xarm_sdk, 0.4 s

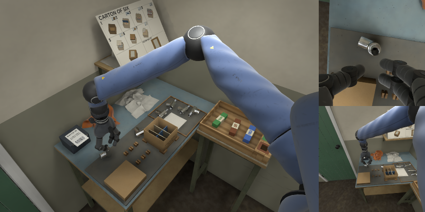R 835 -5 129, 0 -1 -100, 35 -94 1, 25, tips 0 -24 176, 15 23 178, -15 23 178. Base. Camera 147 194 988, 60 -45 -67, -60 -80 0
arm.set_servo_cartesian([834.7, -5.3, 129.0, 179.7, 0.1, 20.7])
arm.set_gripper_position(138)
arm.move_thumb(0.0, -23.9, 176.5)
arm.move_index(15.2, 23.3, 177.6)
arm.move_middle(-15.2, 23.1, 177.9)
base.move(0.0, 0.0, 0.0)

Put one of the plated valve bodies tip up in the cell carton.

arm.set_servo_cartesian([855.6, 1.9, 122.8, 179.7, 0.1, 21.2])
arm.set_gripper_position(148)
arm.move_thumb(0.0, -25.1, 176.9)
arm.move_index(15.2, 24.0, 177.9)
arm.move_middle(-15.2, 23.8, 178.2)
base.move(0.0, 0.1, 0.0)
